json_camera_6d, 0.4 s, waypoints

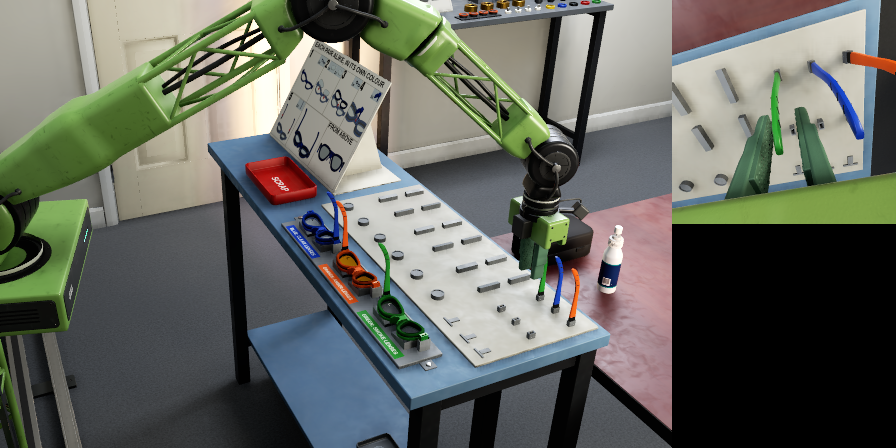R 364 94 1446, 0 88 48, 42 44 -79, 25. Base. Camera 1705, 1 -87 -49
{"arm": {"position": [0.364, 0.094, 1.446], "rotation": [0.906, -0.205, 0.370, 0.423, 0.437, -0.793], "gripper": 0.025}, "base": [0.000, 0.000, 0.000]}

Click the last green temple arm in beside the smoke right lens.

{"arm": {"position": [0.392, 0.104, 1.467], "rotation": [0.918, -0.190, 0.349, 0.397, 0.455, -0.797], "gripper": 0.025}, "base": [0.000, 0.000, 0.000]}
